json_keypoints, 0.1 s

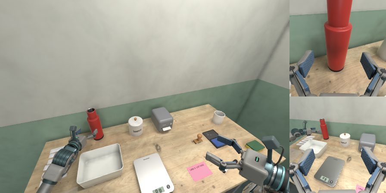R 230 -377 1274, 96 26 -14, 26 -97 -5, 96. L 747 14 1062, 82 -52 -22, -53 -85 1, 96. Base. Camera 114 -47 1629, 75 -41 -52, -48 -88 0
{"right": {"points": [115.8, -408.3, 1290.8, 215.5, -321.0, 1276.5, 245.2, -433.0, 1271.1]}, "left": {"points": [648.4, 76.7, 1088.1, 716.2, -35.1, 1062.2, 778.2, 63.0, 1061.4]}, "base": [0.0, 0.0, 0.000]}

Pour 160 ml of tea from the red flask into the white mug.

{"right": {"points": [115.8, -408.4, 1290.7, 215.6, -321.1, 1276.4, 245.3, -433.1, 1271.1]}, "left": {"points": [663.2, 67.2, 1082.4, 731.0, -44.6, 1056.5, 793.0, 53.5, 1055.6]}}
